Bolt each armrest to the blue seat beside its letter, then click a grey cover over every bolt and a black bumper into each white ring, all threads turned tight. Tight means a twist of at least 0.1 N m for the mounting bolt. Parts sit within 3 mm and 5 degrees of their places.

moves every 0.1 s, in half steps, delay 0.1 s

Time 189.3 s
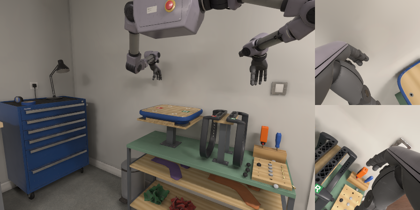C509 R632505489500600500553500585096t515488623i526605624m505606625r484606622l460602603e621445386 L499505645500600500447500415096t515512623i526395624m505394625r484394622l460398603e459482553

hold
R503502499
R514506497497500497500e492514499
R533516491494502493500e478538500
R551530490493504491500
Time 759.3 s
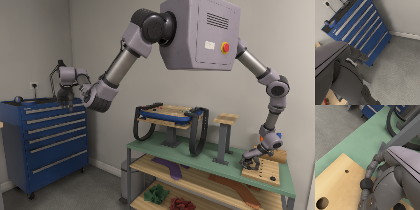C509 R640634490500600500413501550011t516527609i522561610m505543574r489540566l473537559e649508466 L371547500500600500556500417096t515512623i526395624m505394625r484394622l460398603e439523426

Rm500500497r500500497l500500498
Rt500504499i500497499m500500497l500500497
Rm500500497r500500497
Rr500501498l500501498
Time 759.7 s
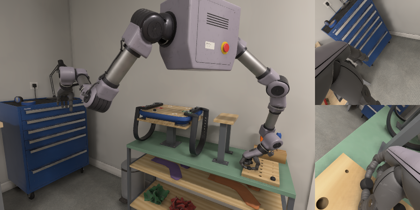C509 R640634490500600500413501550010t515527608i522561609m505543571r489540563l473537557e649508466 L371547500500600500556500417096t515512623i526395624m505394625r484394622l460398603e439523426

Rm500501498r500501498
R500498500l500501499
R500482500499498502500
R498462499499494502500
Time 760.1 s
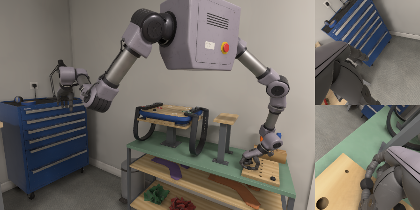C509 R640634490500600500413500550011t515527608i522561609m505544569r488541561l473538555e650507466 L371547500500600500556500417096t515512623i526395624m505394625r484394622l460398603e439523426

R479444494500494506500
R454438486498496510500
R424452475497496514500
R403474469498494516500
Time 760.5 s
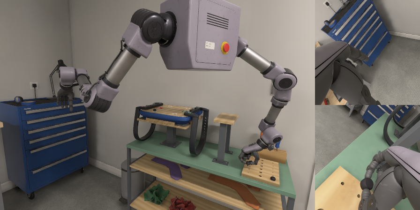C509 R633623488496600498412497546011t515527608i522561609m505544568r488541561l473539555e657496465 L371547500500600500556500417096t515512623i526395624m505394625r484394622l460398603e439523426

R391490465500494517500
R395496461501496515500
R394496459501496515500
R396496460501496513500
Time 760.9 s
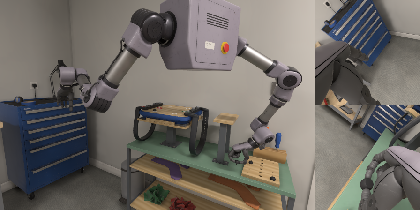C509 R611620480485599498411487543011t515527608i522561609m505544568r488541561l473539555e653499454 L371547500500600500556500417096t515512623i526395624m505394625r484394622l460398603e439523426

R394492463504496512500
R395484468504496512500
R394472480503494514500
R395462494501490515500
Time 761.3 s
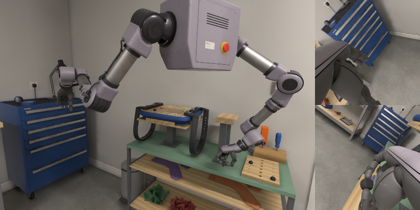C509 R588618472475597500411478540011t515527608i522561609m505544568r488541561l473539555e644503440 L371547500500600500556500417096t515512623i526395624m505394625r484394622l460398603e439523426

R403452507499488515500
R404442514499488515500
R409432519499488513500
R415428521500488511500
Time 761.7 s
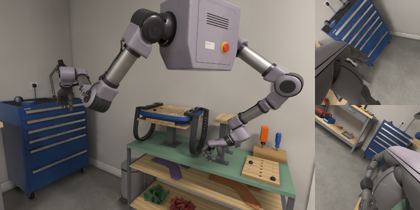C509 R567607474465594497411468533011t515527608i522561609m505544568r488541561l473539555e636505431 L371547500500600500556500417096t515512623i526395624m505394625r484394622l460398603e439523426

R421424521499488508500
R420420523497488507500
R425418529496488505500
R428420537494488504500
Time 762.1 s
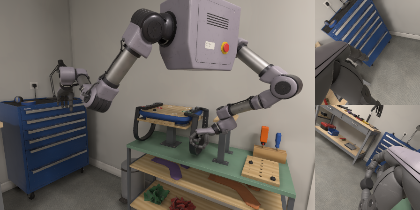C509 R550590478460592492410463526011t515527608i522561609m505544568r488541561l473539555e625508423 L371547500500600500556500417096t515512623i526395624m505394625r484394622l460398603e439523426

R430420548492486503500
R435428556490486503500
R439432569489484500500
R441436576491484496500
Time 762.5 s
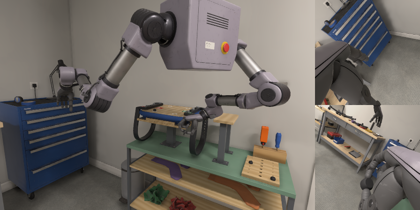C509 R535574488460590483409463519011t515527608i522561609m505544568r488541561l473539555e613520428 L371547500500600500556500417096t515512623i526395624m505394625r484394622l460398603e439523426

R439440581490486494500
R439446586490492492500
R446448589493498491500
R458448591496502488500
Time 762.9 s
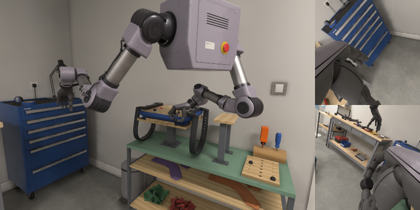C509 R523562505466590474406469513010t515527608i522561609m505544568r488541561l473539555e596535449 L371546500500600500556501417096t515512623i526395624m505394625r484394622l460398603e439523426

R476452596503508482500
R495458601509516478500
R514472602511522476500
R528486605516524476500
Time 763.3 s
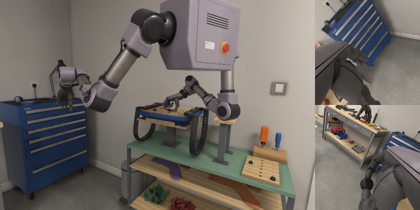C509 R519552526477595478404481520010t515527608i522561609m505544568r488541561l473539555e587540469 L371546500500600500556501417096t515512623i526395624m505394625r484394622l460398603e439523426

R538500602518524475500
R540508601518524475500
R542520598518524475500
R541530589518522477500
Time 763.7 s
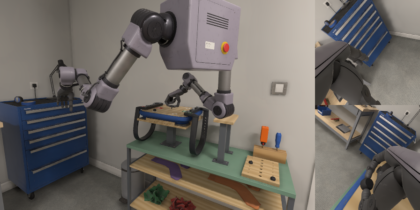C509 R527552548491599492407495535010t515527608i522561609m505544568r488541561l473539555e589540483 L371547500500600500556500417096t515512623i526395624m505394625r484394622l460398603e439523426

R528538556512514485500
R514544525507506492500
R504532506
hold
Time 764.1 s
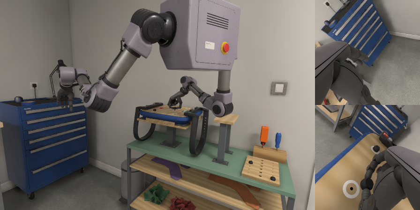C509 R532560559500600499410501543010t515527608i522561609m505544568r488541561l473539555e590540484 L371547500500600500556500417096t515512623i526395624m505394625r484394622l460398603e439523426

hold
hold
hold
hold
hold
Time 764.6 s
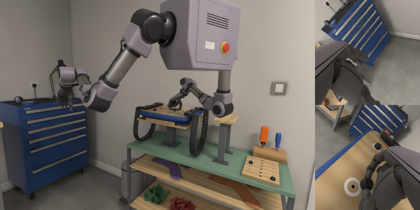C509 R532561559500600500410500543010t515527608i522561609m505544568r488541561l473539555e590540484 L371547500500600500556500417096t515512623i526395624m505394625r484394622l460398603e439523426

hold
R498500499
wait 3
R501506487499498502500
R498510478500496504500
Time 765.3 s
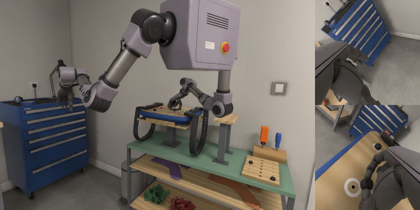C509 R532561558500600500410500543010t515527608i522561609m505544568r488541561l473539555e590540483 L371546500500600500556500417096t515512623i526395624m505394625r484394622l460398603e439523426

R498516478500496504500
R498516489
R501518498
R500516500t501502500
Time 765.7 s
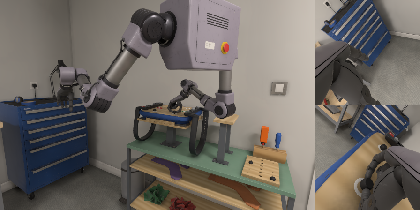C509 R531564555498600500409498541010t515527608i522561609m505544568r488541561l473539555e591540479 L371547500500600500556500417096t515512623i526395624m505394625r484394622l460398603e439523426

R500512500t500501500i500499500
R500504500t500499500i500501500
hold
Rt500499500i500501500
Rt500499500i500501500
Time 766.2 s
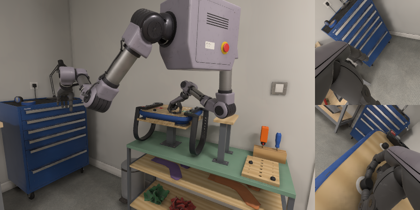C509 R531566555498600500409498541013t515526608i522563610m505544568r488541561l473539555e591540479 L371547500500600500556500417096t515512623i526395624m505394625r484394622l460398603e439523426

Rt500496500i500503500
Rt500494500i501508500m500500502r500500502l500500501
Rt500496500m500500504r500499503l500499503
Rt500499500m500499504r500499504
Rt500501500i500501500m500500503r500499503l500499503
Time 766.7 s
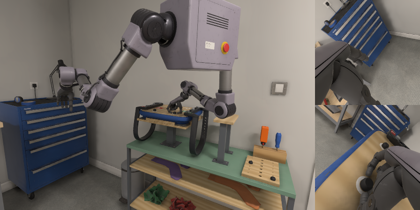C509 R531566555498600500409498541021t515521608i523570610m505544572r489540564l473538558e591540479 L371547500500600500556500417096t515512623i526395624m505394625r484394622l460398603e439523426

Rm500500502r500500502
hold
Rr500500501
hold
R500496500t500499500i500502500
R500480500500496500500
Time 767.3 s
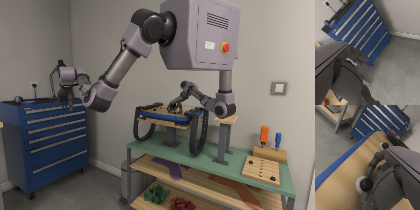C509 R531565555498600500409498541021t515522608i523571610m505544574r489540566l473537559e591540479 L371547500500600500556500417096t515512623i526395624m505394625r484394622l460398603e439523426

R498462495499494502500i500501500
R487450472495488509500
R476448441487482516500
R463456419483478521500
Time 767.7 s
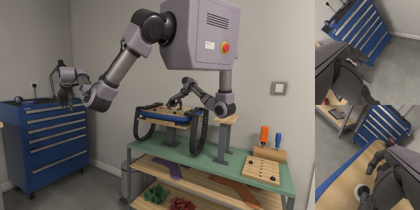C509 R529556549492600496406494533022t515521608i523572610m505544574r489540566l473537559e592540480 L371547500500600500556500417096t515512623i526395624m505394625r484394622l460398603e439523426

R456468408481478527500
R455484399480478529500
R463500396480480529500
R476522394485482528500
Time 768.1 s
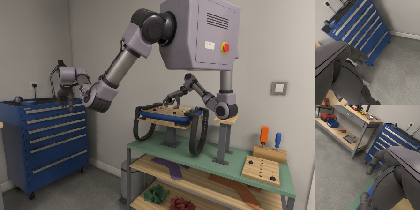C509 R520552528476595481404480520022t515521608i523572610m505544574r489540566l473537559e590540468 L371547500500600500556500417096t515512623i526395624m505394625r484394622l460398603e439523426

R495540397490488526500
R518550398496494522500
R534552400500500517500
R547552407504504512500
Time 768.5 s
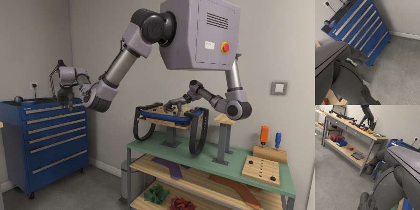C509 R522561507462590476408466516022t515521608i523572610m505544574r489540566l473537559e600533446 L371547500500600500556500417096t515512623i526395624m505394625r484394622l460398603e439523426

R554556409507510509500
R557558419509512505500
R559564424509514504500
R562570434509514499500
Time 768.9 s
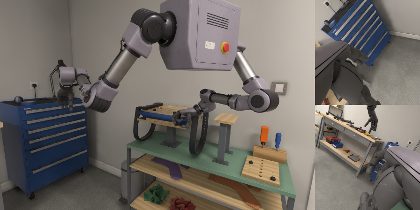C509 R534573490456589485411460522022t515521608i523572610m505544574r489540566l473537559e614518427 L371547500500600500556500417096t515512623i526395624m505394625r484394622l460398603e439523426

R566576440508514497500
R567580453506514496500
R572580463504512495500
R575578471503512493500
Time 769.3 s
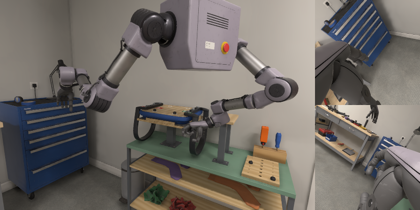C509 R548590479458590493412461529022t515521608i523572610m505544574r489540566l473537559e627508425 L371547500500600500556500417096t515512623i526395624m505394625r484394622l460398603e439523426

R579578473502512490500
R580578475502510490500
R583572479502510490500
R588566483501512487500
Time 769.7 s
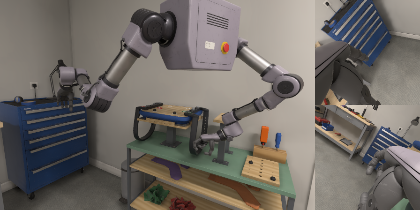C509 R566606474464593498413467536022t515521608i523572610m505544574r489540566l473537559e637505432 L371547500500600500556500417096t515512623i526395624m505394625r484394622l460398603e439523426

R592558484499512485500
R598550491498510482500
R604540502498510484500
R607530518497508486500
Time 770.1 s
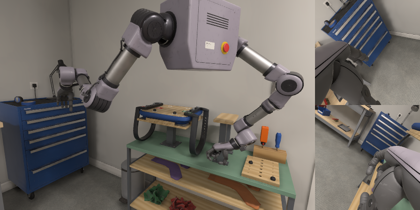C509 R587617473475597499413477543022t515521608i523572610m505544574r489540566l473537559e645502441 L371546500500600500556500417096t515512623i526395624m505394625r484394622l460398603e439523426

R604520531496504488500
R602510542496502488500
R604506547496502488500
R603502550496502488500
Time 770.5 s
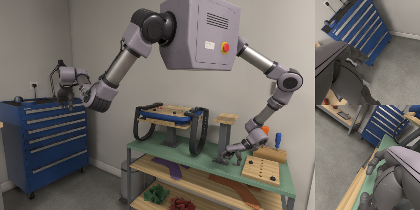C509 R609620481484599497412487546022t515521608i523572610m505544574r489540566l473537559e653499455 L371547500500600500556500417096t515512623i526395624m505394625r484394622l460398603e439523426

R601502554497504490500
R601500556500504489500
R597500555500504489500
R599504555502504488500
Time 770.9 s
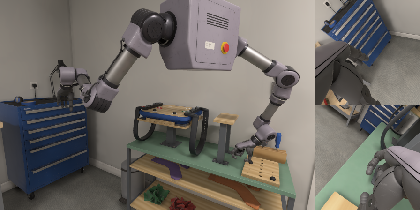C509 R631620492491600496412494548022t515521608i523572610m505544574r489540566l473537559e658495468 L371547500500600500556500417096t515512623i526395624m505394625r484394622l460398603e439523426

R599510555504504489500
R594518551504506489500
R585524548504506489500
R554534532503504493500
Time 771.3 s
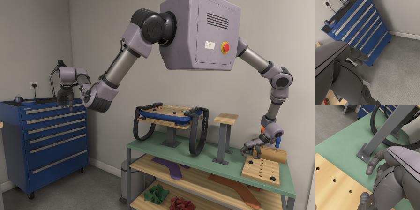C509 R651623504499600500414499551022t515521608i523572610m505544574r489540566l473537559e656500476 L371547500500600500556500417096t515512623i526395624m505394625r484394622l460398603e439523426

R523538513501502496500
R504528501
hold
hold
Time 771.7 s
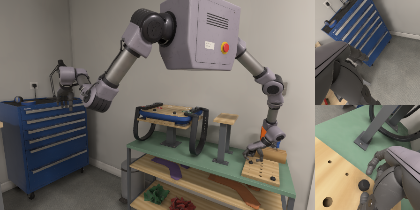C509 R654629506500600500415500552022t515521608i523572610m505544574r489540566l473537559e651507478 L371546500500600500556500417096t515512623i526395624m505394625r484394622l460398603e439523426

hold
R498502499
hold
R499502502
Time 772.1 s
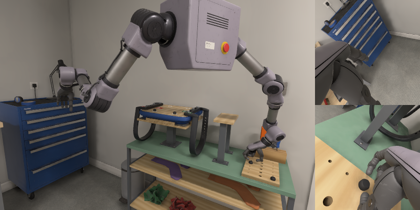C509 R654629505500600500415500552022t515521608i523572610m505544574r489540566l473537559e651507478 L371547500500600500556500417096t515512623i526395624m505394625r484394622l460398603e439523426

R495512509500498500500
R490522515500496500500
R491528513
R495526507
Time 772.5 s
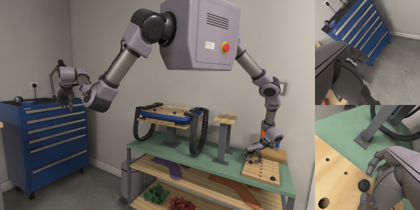C509 R652633508500600500414500550022t515521608i523572610m505544574r489540566l473537559e647512481 L371546500500600500556500417096t515512623i526395624m505394625r484394622l460398603e439523426

R497516501
hold
hold
Rt500502500i500499500
Rt500505500i499495500
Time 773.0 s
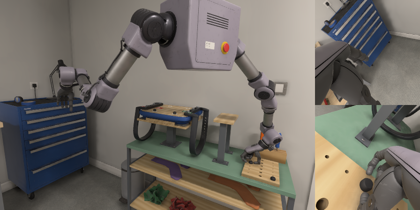C509 R652634508500600500414500550022t515521608i523571609m505544574r489540566l473537559e644514482 L371547500500600500556500417096t515512623i526395624m505394625r484394622l460398603e439523426

hold
Ri499495500
Ri499496500
Rt500501500i499496500
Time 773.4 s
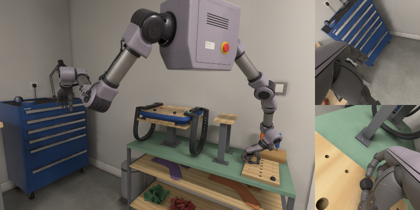C509 R652635508500600500414500550014t515526608i523565609m505544574r489540566l473537559e644514482 L371547500500600500556500417096t515512623i526395624m505394625r484394622l460398603e439523426

Rt500502500i499496500
Rt500503500i499496500
Rt500504500i499496500
Rt501501500i500499500r500500499
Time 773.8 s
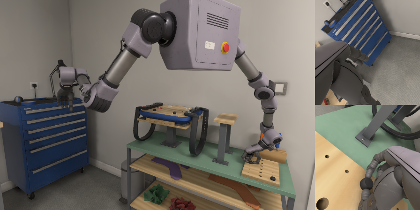C509 R652634508500600500414500550011t515527608i522562610m505544574r489540566l473537559e644514482 L371547500500600500556500417096t515512623i526395624m505394625r484394622l460398603e439523426

Ri500499499m500500497r500500497l500501498
Rl500500498
Rt500503499i500497499m500500497r500500497l500500497
Rm500500497r500501498l500500498
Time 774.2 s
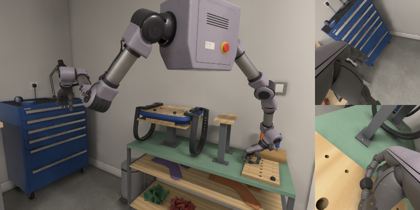C509 R652634508500600500414500550011t516527608i522562609m505544571r489540563l473538557e644514482 L371547500500600500556500417096t515512623i526395624m505394625r484394622l460398603e439523426

hold
R500498500
R502486501
R500470500501498498500
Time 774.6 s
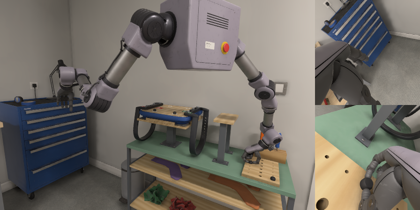C509 R652634508500600500414500550010t515527608i522561610m505544569r489541562l473538556e646513481 L371546500500600500556500417096t515512623i526395624m505394625r484394622l460398603e439523426

R493446495500498500500
R479432488496500505500
R451440466490502509500
R423458449489502513500
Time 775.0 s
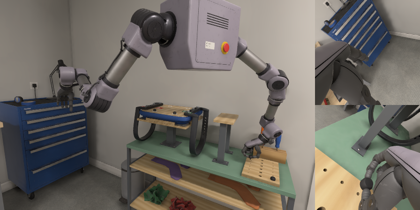C509 R647621505498600497414500550010t515527608i522561610m505544569r489541562l473538556e657497477 L371547500500600500556500417096t515512623i526395624m505394625r484394622l460398603e439523426

R409478437489504517500
R409490437491504518500
R407496436491504518500
R406498438493506519500
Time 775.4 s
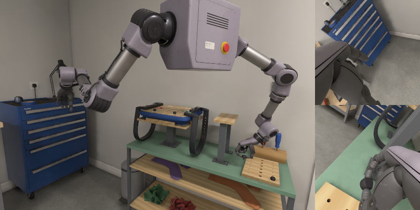C509 R628618491487599490415494553010t515527608i522561610m505544569r489541562l473538556e658494469 L371547500500600500556500417096t515512623i526395624m505394625r484394622l460398603e439523426

R403498441493506519500
R402498447495506518500
R398494452495506518500
R397490456497506518500
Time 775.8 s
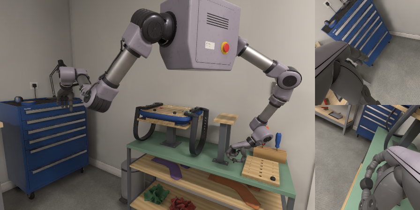C509 R606617479473596487419485557010t515527608i522561610m505544569r489541562l473538556e654498456 L371547500500600500556500417096t515512623i526395624m505394625r484394622l460398603e439523426

R397486462497506518500
R396482469498506516500
R395474477500504517500
R397466484499502519500
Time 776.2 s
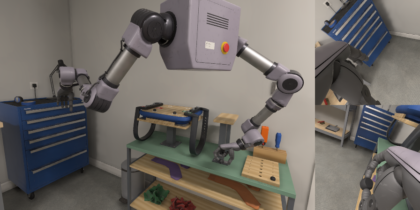C509 R584613472461591488424476561010t515527608i522561610m505544569r489541562l473538556e646502443 L371547500500600500556500417096t515512623i526395624m505394625r484394622l460398603e439523426

R400454498498500521500
R403444512498498521500
R414438523499496519500
R419430527499496519500
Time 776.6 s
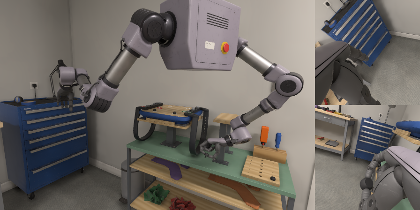C509 R563602473449585486428466560010t515527608i522561610m505544569r489541562l473538556e640504435 L371547500500600500556500417096t515512623i526395624m505394625r484394622l460398603e439523426

R422424530499496519500
R426422531502496518500
R429420535502496518500
R433420534501496515500
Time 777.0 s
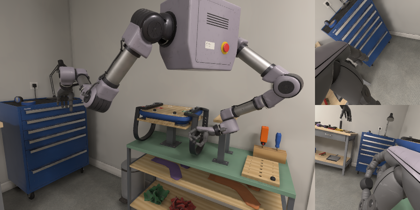C509 R547585480439577485431457558010t515527608i522561610m505544569r489541562l473538556e635506431 L371547500500600500556500417096t515512623i526395624m505394625r484394622l460398603e439523426

R434418537501496515500
R434416543501498513500
R439420552501498513500
R445424565500498511500
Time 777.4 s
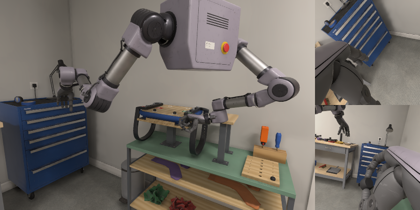C509 R533568489432571484434450556010t515527608i522561610m505544569r489541562l473538556e626511427 L371547500500600500556500417096t515512623i526395624m505394625r484394622l460398603e439523426

R457436578500500506500
R467446592497500503500
R478454601496500499500
R487460611496500494500
